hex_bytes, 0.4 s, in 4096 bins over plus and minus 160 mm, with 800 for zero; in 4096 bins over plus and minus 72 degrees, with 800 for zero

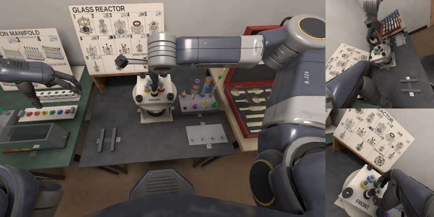R -31 377 369, -2 100 1, -9 -2 100, 32, tips 15 23 124, 24 70 125, 6 69 125, -10 41 58, -22 40 53. L -321 314 240, 0 100 0, -86 0 -51, 96, tips 15 11 123, 24 -105 124, 6 -105 125, -10 -40 66, -22 -39 59. Base. Camera 608, 0 84 54, 100 0 0

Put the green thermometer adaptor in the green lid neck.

3D78217938067FF801A858008008008008008008008008008028018248027F082C8037FC7FE800800800000800800800800800800800800800800800800800800800800800800
